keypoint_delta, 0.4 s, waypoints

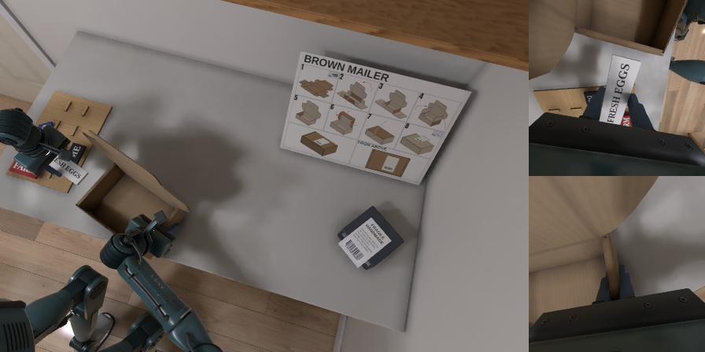R -248 964 223, 32 83 47, 82 0 -57, 9. L -525 877 363, -1 100 0, -56 0 -83, 41. Base. Camera 1792, 0 93 36, 100 0 0

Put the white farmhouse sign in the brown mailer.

R500501500505500498498500504 L616511424505501508494501491 B500500500
